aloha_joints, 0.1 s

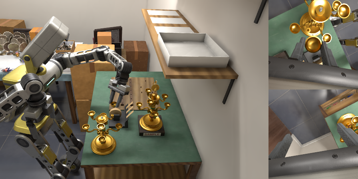R joints 156 73 -115 118 -54 115 -131, 280 -320 348, 0 0 -100, 0 100 0, 110. L joints 105 15 -91 66 -56 87 -60, 484 -9 262, -19 -37 -91, -92 40 3, 37. Torso joints 428. Base. Camera 735 -818 966, -14 80 -58, 98 21 5
[1.832, 0.262, -1.593, 1.158, -0.972, 1.526, -1.048, 0.34, 2.726, 1.275, -2.005, 2.062, -0.948, 2.010, -2.286, 1.00, 0.428, 0.000, 0.000, 0.000]

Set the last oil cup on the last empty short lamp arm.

[1.811, 0.238, -1.594, 1.152, -0.984, 1.500, -1.050, 0.00, 2.725, 1.275, -2.005, 2.061, -0.947, 2.009, -2.286, 1.00, 0.428, 0.000, 0.000, 0.000]
